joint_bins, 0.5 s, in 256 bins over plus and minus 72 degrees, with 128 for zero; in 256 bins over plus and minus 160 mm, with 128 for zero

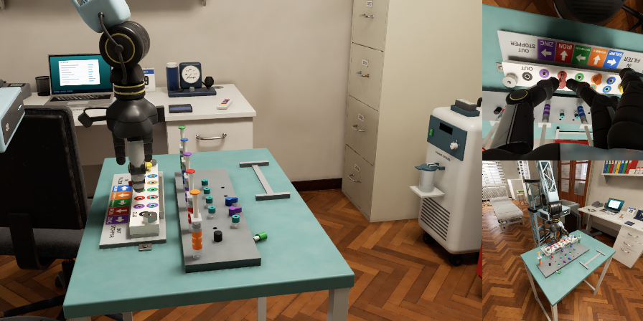R joints 58 24 27 133 -17 28 -106, 444 -244 85, 0 6 -100, 2 100 6, 11, tips 0 -18 176, 30 108 169, 0 16 178, -30 108 169. Torso joints 522. Camera 395 -1228 466, 25 91 -34, 96 -27 -1

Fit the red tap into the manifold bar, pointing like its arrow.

128 131 128 127 127 128 127 0 128 128 128 128 128 128 128 128 128 128 128 128 128
